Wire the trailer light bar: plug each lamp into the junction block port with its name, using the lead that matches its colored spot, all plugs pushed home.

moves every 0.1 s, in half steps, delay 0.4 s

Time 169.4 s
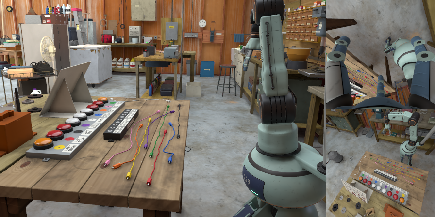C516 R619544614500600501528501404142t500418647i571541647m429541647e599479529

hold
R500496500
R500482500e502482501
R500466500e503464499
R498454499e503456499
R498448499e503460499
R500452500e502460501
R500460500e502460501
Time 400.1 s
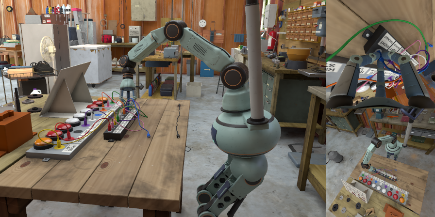C516 R452601625503591458508458410006t500490645i510506645m490506647e516500618

hold
hold
hold
R501514498
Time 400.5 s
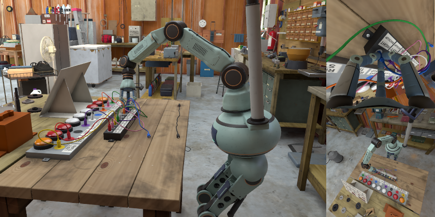C516 R452602625503591458509458410006t500492644i509507645m490507647e516501618

R501508498
R501502498
R501496498
R501492498
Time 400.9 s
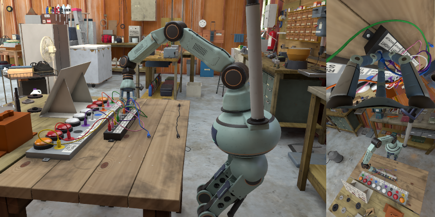C516 R452602625503591458509458410006t500492644i509508645m490508647e516501618

R500490500t500524484i470482474m533480471
Rt500525483i469482473m534480470
Rt500527480i468482471m535480468
hold
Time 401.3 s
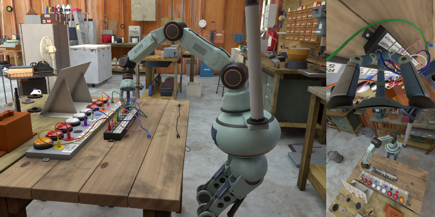C516 R452601625503591458508458410006t500491645i510507645m490507647e516500618

hold
R500496500t500515492i482490488m520489487
R500500500t500500501i499500500m501500500
R502502501t500498500i502501500m498501500
Rt500496500i503502500m497502500
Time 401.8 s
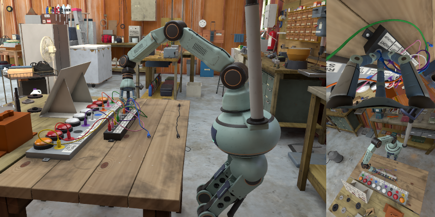C516 R452601625504591458508458410006t500490645i510506645m490506647e516500617

R500502500t500491500i507504500m492504499
R500498500t500489500i508504500m492504499
R501492506t500493500i505502500m494503499
R500486512t500497500m498501500
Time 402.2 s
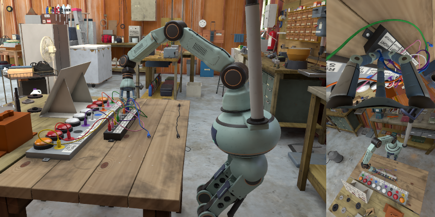C516 R452601625503591458508458410011t500488646i512508646m487508648e516500618

R498476518
R498468525
R497458527499502497500i500500501
R499448523499508494500
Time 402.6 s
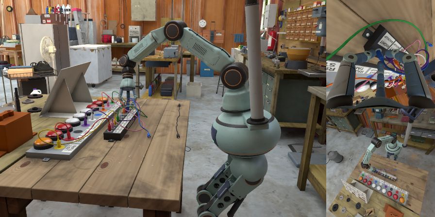C516 R452600626503591458508458410028t500478646i519511646m480511646e517500618

R502428516498518492500
R505412503497528486500
R511416486495540478500
R515436469495550471500
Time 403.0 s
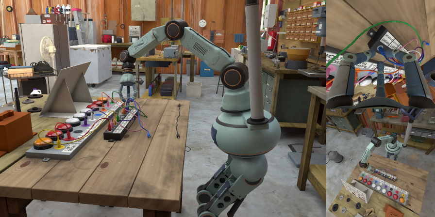C516 R452593631504591458508458410028t500478646i519511646m481511647e518499619

R522456452495556468500
R525472440494558465500
R528488435495558463500
R529500433495558461500
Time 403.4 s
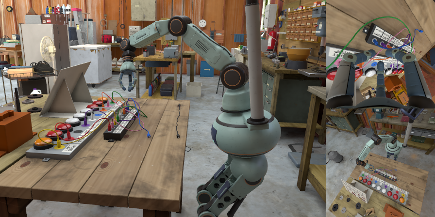C516 R454574630504589454478456413028t500478646i519511647m481511647e523491618

R529506433495558461500
R528510435495556461500
R529512433496556459500
R531512434496556459500
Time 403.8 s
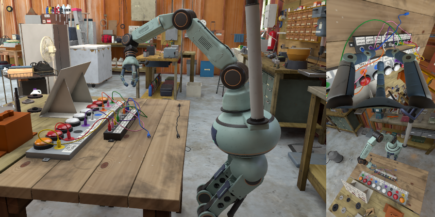C516 R459569617506586449432466435028t500478646i519511647m481511647e528484611

R531510434497556457500
R529512433495554456500
R528514435496552455500
R528518435497552453500
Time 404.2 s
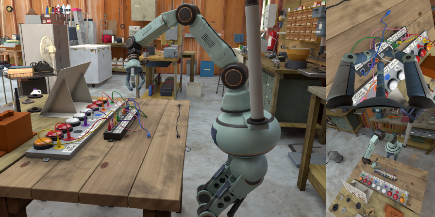C516 R466571601507581442404489473028t500478646i519511647m481511647e532479606

R527524436497552453500
R528530439497550453500
R524540444497550453500
R521546449498550451500
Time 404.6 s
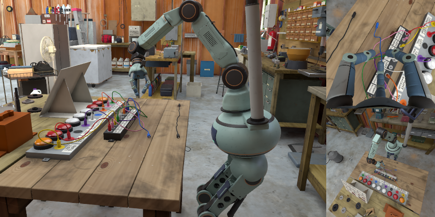C516 R472574586509577436403522514028t500478646i519511647m481511647e534477602

R520552451498548448500
R518556457498546451500
R515560462499542454500
R515558467498536458500
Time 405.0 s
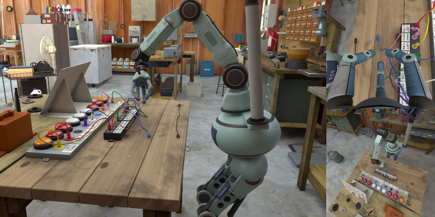C516 R477581574509572432425550543028t500478646i519511647m481511647e533477600

R511550472499528468500
R510536478500518478500
R505520489499510490500
hold
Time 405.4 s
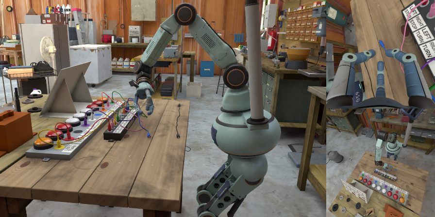C516 R481593564511567427468572561028t500478646i519511647m481511647e526482598

hold
hold
hold
R501506487
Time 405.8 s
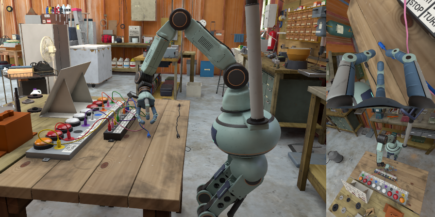C516 R483601559511564424491577564028t500478646i519511647m481511647e521487598

R504512472
R506520461
R508528455
R505528463
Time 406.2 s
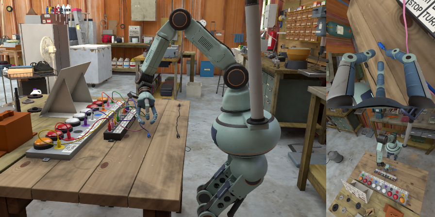C516 R483602558511564424491577564028t500478646i519511647m481511647e521488597

R505524474
R503522485
R501518491
R500512496
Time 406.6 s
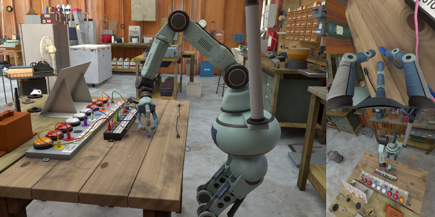C516 R484607550511564424491577564028t500478646i519511647m481511647e518490593

R501508498
hold
hold
R501504498t500504501i495497500m504498500
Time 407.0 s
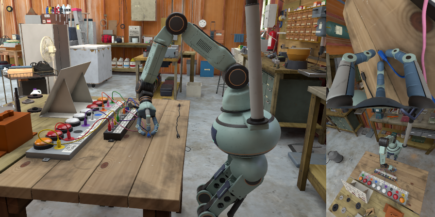C516 R484611547511564424491577564028t500478646i519511647m481511647e516492592

R499508497
R499510497t500504500i495498500m504498500
R501510498t500505500i497500500m504499501
R501510498t500508497i491497496m509498497
R499510497t500517492i479491488m520492489
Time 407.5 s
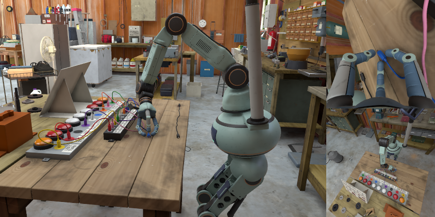C516 R485612547511564424491577564024t500480647i517508647m482509646e515493592

R498508499t500521488i473488481m526489482
Rt500498501i500505501m500505501
Rt500501500i496502499m505502499
Rt500505498i491499496m510499496
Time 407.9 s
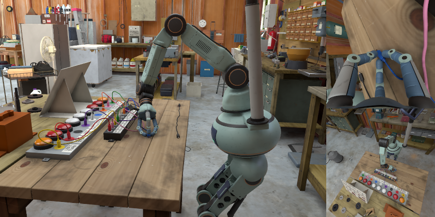C516 R485613547511564424490577564012t500485646i513503646m486504646e515494592

Rt500512494i483495491m517495491
R501508498t500520488i473489481m527490481
Rt500525483i468486473m533486473
R498508499t500525483i468487473m533486473
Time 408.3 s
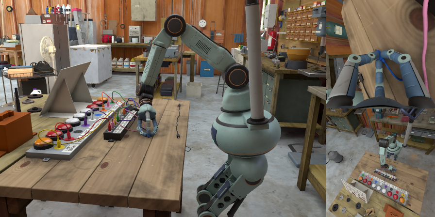C516 R485613547511564424491577563009t500487645i512502645m487502645e514495592

hold
R497500501503502499500t500522485m531489475
R494488501506502499500
R493464503512500500500
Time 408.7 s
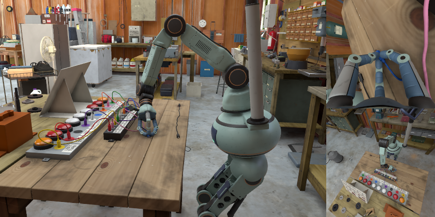C516 R485613547511564424491577563005t500490644i510499644m489500644e514495592

R491440506518498502500m532487474
R487414508525500502500
R480394513532500502500
R473390520537500502500
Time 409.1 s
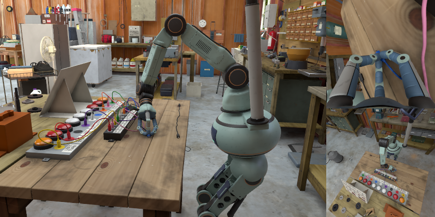C516 R484611547510566426491575565002t500494642i510501644m489501644e517491591

R460398529539500502500
R444418542539500502500
R432444554538500503500
R421466563541502503500
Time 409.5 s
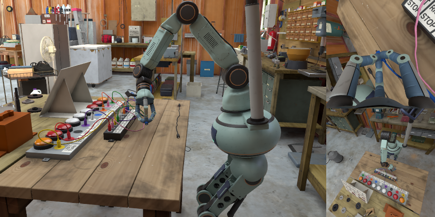C516 R481592550509580441490560580002t500494642i510501644m489501644e534475587

R420486565541502503500
R421496563540500504500
R418498564540500504500
R419498562540502504500
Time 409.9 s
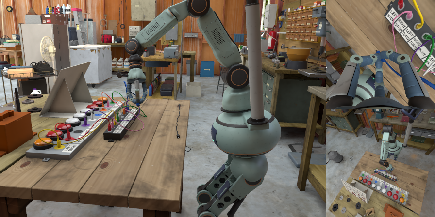C516 R468575561507594467489533594002t500494642i510501644m489501644e537473586

R421500563540502504500
R421502563542500506500
R419504562542500506500
R422508561540500504500
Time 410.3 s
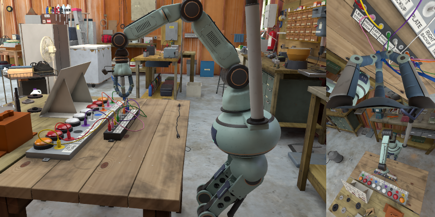C516 R450574577504600496490504599002t500494642i510501644m489501644e526481584

R423518560540500504500
R429542554541500507500
R438568543539500506500
R454590530537500505500
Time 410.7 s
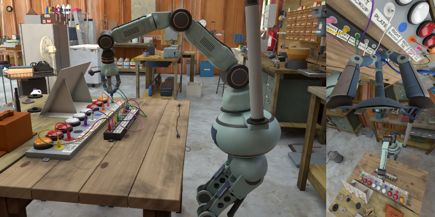C516 R432573592501596527492474596002t500494642i510501644m489501644e514495582

R471602519534498506500
R485588509527498503500
R493564503516498501500
R499540502
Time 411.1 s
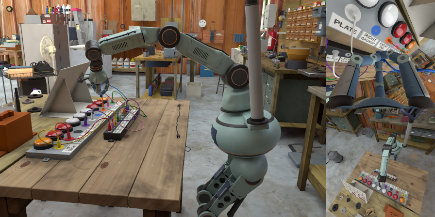C516 R419580603498586550494450586002t500494642i510501644m489501644e505510579

R502520501
R502510501500500500500
R500506500
hold
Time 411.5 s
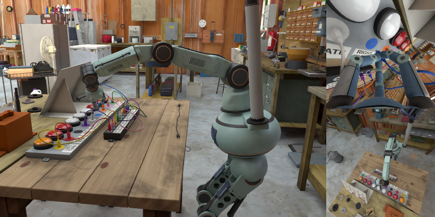C516 R414597606496575566495434575002t500494642i510501644m489501644e499526576

hold
hold
hold
R500502500
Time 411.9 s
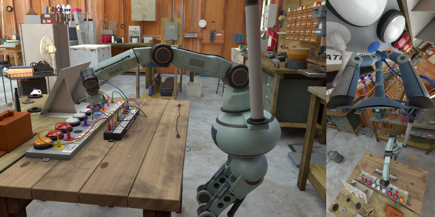C516 R414599606496575567495433574002t500494642i510501644m489501644e499527575

R500506500499500502500
R499510502
R499510502
R500512500498500499500
R500512500
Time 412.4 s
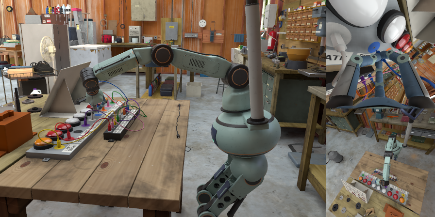C516 R414600606495575566496434575002t500494642i510501644m489501644e499527575

R500512500
R500512500
R500516500
R500518500
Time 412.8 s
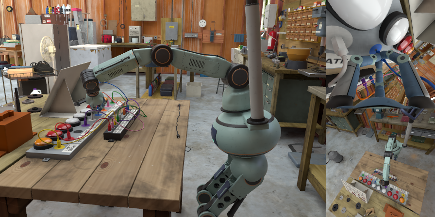C516 R414602606496576565495435575002t500494642i510501644m489501644e498528576

R500520500
R500520500t500518488i468485473m532486473
R500522500
Ri468484472
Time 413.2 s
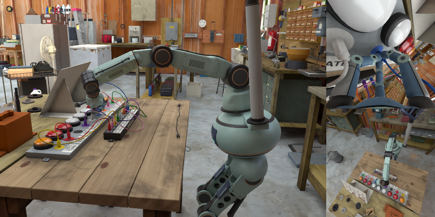C516 R414604606495575565496434575001t500495641i510502644m489502644e498529576

Rm533485472
R499510502
hold
Rt500514490
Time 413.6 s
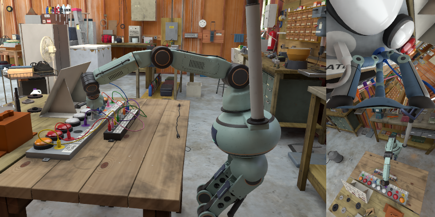C516 R414606606495575566496434575000t500499640i510503645m489503645e498530576

R500506500t500507495i476488481m525489481
R500502500t500492503i494499495m507499495
Rt500481506i508507501m493507501
Rt500479506i510509502m491509502
R501500498t500481505i511510503m490510503
R499498497t500484504i506505502m493507502
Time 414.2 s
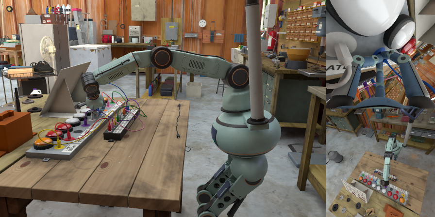C516 R414606606495575565495434575000t500498640i510503645m489503645e498530576

R501496491t500485505i502501501m498502501
R501490487t500486504i499499500
R501480479t500487504m501499500
R501472472m501499500
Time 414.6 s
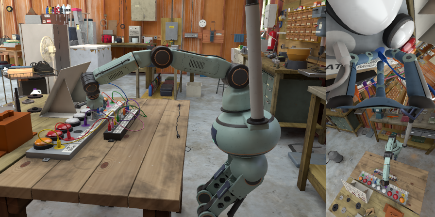C516 R414605606495576565496434575025t500483644i519511646m481511646e498530576

R503462466t500496502
R505452463496498500500t500501501
R512428460488496497500t500503500
R522408459480494494500t500505499
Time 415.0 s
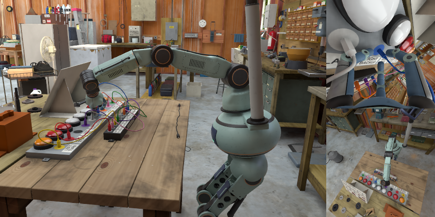C516 R414601602496576565495434575035t500469648i519511646m480512647e499527574

R532402469470490490500t500506498
R542410482463486488500t500506498
R560426484459484486500t500505498
R580450483459482483500t500503499
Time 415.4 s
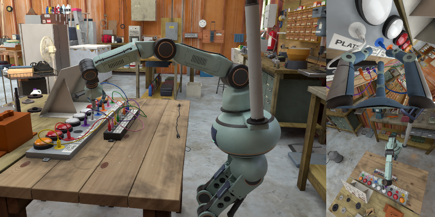C516 R417585593495581559492441580033t500471649i519511646m481511647e503516572

R592474479455482481500
R598494478455484478500
R600506479456486479500
R600510479456488483500
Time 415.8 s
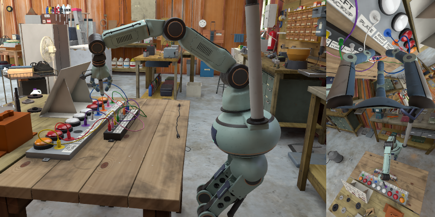C516 R430570588498594533476467592029t500478647i519511646m481511647e515493579

R601512477455492485500
R602512478454494487500
R604512479455498492500
R608512477455504492500
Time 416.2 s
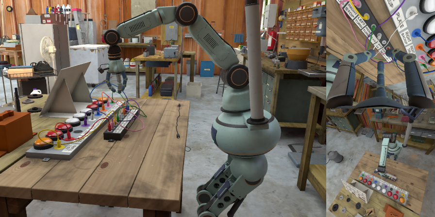C516 R449570582507600505464498593028t500478646i519511646m481511647e525482584

R609514475457508496500
R609516475459512497500
R606524476462516497500
R605536475463522495500
